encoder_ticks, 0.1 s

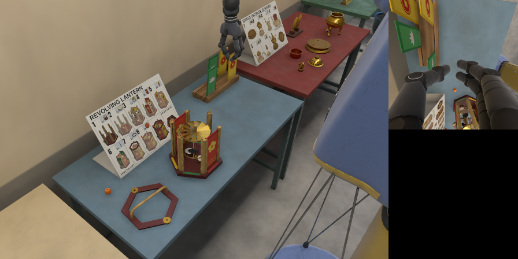R joints 107 42 -128 91 -67 16 -43, 806 -386 274, -8 1 -100, -100 1 8, 13, tips 0 -18 177, 15 17 178, -15 17 178. Torso joints 837. Base. Camera -2 899 1078, 48 -59 -65, -78 -63 0
3270,2530,591,3080,1291,2226,1554,13,0,-18,177,15,17,178,-15,17,178,837,0,0,2048

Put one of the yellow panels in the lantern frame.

3245,2546,615,3010,1265,2224,1476,13,0,-18,177,15,17,178,-15,17,178,837,0,0,2048
